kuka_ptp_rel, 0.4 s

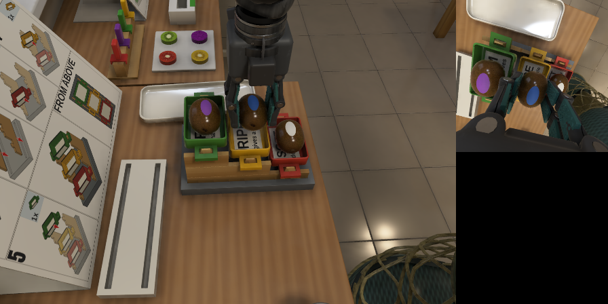R joints 140 42 55 117 -56 -78 -43, 606 -152 925, -1 1 -100, -97 -22 1, 46. Torso joints 394. Base. Camera 594 229 1339, 7 -57 -82, -99 -15 2

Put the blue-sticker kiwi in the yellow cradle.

PTP_REL {A1 -0.36, A2 -0.09, A3 -0.01, A4 0.28, A5 -0.49, A6 0.36, A7 0.76}
GRIP(43.1)
